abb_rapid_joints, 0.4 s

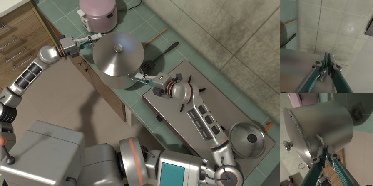R joints 75 125 -33 128 -43 52 48, 487 -393 296, 66 54 -53, -48 -25 -84, 7. L joints 110 1 -76 58 -41 30 19, 752 -251 298, 18 -98 -1, 0 -1 100, 8. Torso joints 137. Camera 111 -254 1195, 31 -12 -94, -26 -96 4
T_ROB_R: MoveAbsJ [75.3,124.9,-32.9,128.4,-42.6,51.6,47.5], vmax, fine, tool0;
T_ROB_R: g_MoveTo 7.2;
T_ROB_L: MoveAbsJ [110.2,0.8,-75.9,57.7,-41.3,30.4,18.7], vmax, fine, tool0;
T_ROB_L: g_MoveTo 7.7;
Set_torso [137.2];

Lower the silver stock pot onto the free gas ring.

T_ROB_R: MoveAbsJ [81.7,123.2,-38.6,113.7,-43.0,75.7,24.9], vmax, fine, tool0;
T_ROB_R: g_MoveTo 0.0;
T_ROB_L: MoveAbsJ [112.8,-0.1,-77.1,64.0,-40.5,27.6,23.8], vmax, fine, tool0;
T_ROB_L: g_MoveTo 0.0;
Set_torso [138.2];
